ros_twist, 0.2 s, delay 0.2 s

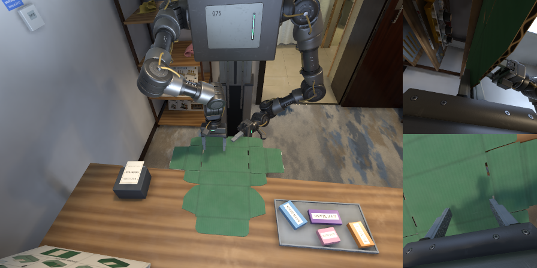R 398 -68 43, 24 0 -97, 1 -100 0, 80. L 313 16 2, 77 -63 -1, 1 0 100, 3. Base. Camera 1038 55 817, -67 -18 -72, -16 98 -10

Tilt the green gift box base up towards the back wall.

right_twist: {linear: {x: -0.001, y: 0.011, z: -0.053}, angular: {x: 0.00, y: 0.00, z: 0.00}}
right_gripper: {position: 0.080}
left_twist: {linear: {x: -0.036, y: 0.016, z: 0.018}, angular: {x: 0.02, y: 0.19, z: -0.05}}
left_gripper: {position: 0.000}
cmd_vel: {linear: {x: 0.000, y: 0.000}, angular: {z: 0.00}}
